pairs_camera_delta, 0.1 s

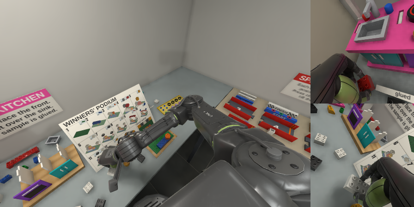R -189 284 519, 0 71 70, -98 -13 13, 14, tips 15 27 124, 16 67 125, 7 45 62, -10 43 56, -22 42 51. L -819 483 381, -1 71 70, 100 5 -4, 14, tips 15 -26 124, 15 -65 125, 7 -44 72, -10 -40 63, -21 -39 57. Base. Camera 1439, 0 -71 -70

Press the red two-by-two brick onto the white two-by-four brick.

R: position x=+3 y=-16 z=+10 rotation rx=+0.2 ry=+6.5 rz=+6.2 grip=-14 thumb thumb_x=+4 thumb_y=+37 thumb_z=-16 index index_x=+6 index_y=-36 index_z=-17 middle middle_x=+0 middle_y=+0 middle_z=+0 ring ring_x=+0 ring_y=+0 ring_z=+0 little little_x=+0 little_y=+0 little_z=+0 | L: position x=+22 y=-38 z=-24 rotation rx=+0.0 ry=+0.1 rz=-0.4 grip=-13 thumb thumb_x=+4 thumb_y=-38 thumb_z=-16 index index_x=+6 index_y=+35 index_z=-17 middle middle_x=+0 middle_y=+0 middle_z=-3 ring ring_x=+0 ring_y=+0 ring_z=-2 little little_x=+1 little_y=-1 little_z=-3 | base forward=+0 left=+0 turn_left=+0.0
